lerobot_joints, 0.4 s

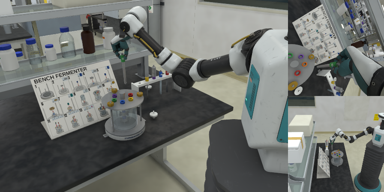R joints 48 36 85 15 -98 -2, 540 -532 341, -7 -23 -97, 96 -27 0, 6, tips 15 32 124, 16 60 125, 7 45 63, -10 42 56, -22 41 51. Torso joints 448. Base. Camera 216 544 710, 18 -87 -46, -98 -19 -4
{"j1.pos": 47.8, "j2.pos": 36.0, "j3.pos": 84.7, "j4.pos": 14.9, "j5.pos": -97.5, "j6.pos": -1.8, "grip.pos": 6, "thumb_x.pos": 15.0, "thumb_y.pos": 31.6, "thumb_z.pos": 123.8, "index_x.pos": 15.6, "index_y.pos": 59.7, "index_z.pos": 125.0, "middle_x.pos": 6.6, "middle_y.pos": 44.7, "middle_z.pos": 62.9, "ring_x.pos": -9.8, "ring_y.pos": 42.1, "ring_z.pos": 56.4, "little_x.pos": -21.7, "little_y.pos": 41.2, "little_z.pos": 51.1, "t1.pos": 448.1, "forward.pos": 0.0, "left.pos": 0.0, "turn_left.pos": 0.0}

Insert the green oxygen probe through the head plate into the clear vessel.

{"j1.pos": 48.3, "j2.pos": 22.2, "j3.pos": 92.1, "j4.pos": 1.4, "j5.pos": -103.6, "j6.pos": -0.2, "grip.pos": 0, "thumb_x.pos": 18.9, "thumb_y.pos": 60.3, "thumb_z.pos": 111.7, "index_x.pos": 21.5, "index_y.pos": 31.7, "index_z.pos": 111.9, "middle_x.pos": 6.5, "middle_y.pos": 44.7, "middle_z.pos": 62.8, "ring_x.pos": -10.0, "ring_y.pos": 41.4, "ring_z.pos": 56.5, "little_x.pos": -21.4, "little_y.pos": 41.3, "little_z.pos": 51.0, "t1.pos": 448.1, "forward.pos": 0.0, "left.pos": 0.0, "turn_left.pos": 0.0}
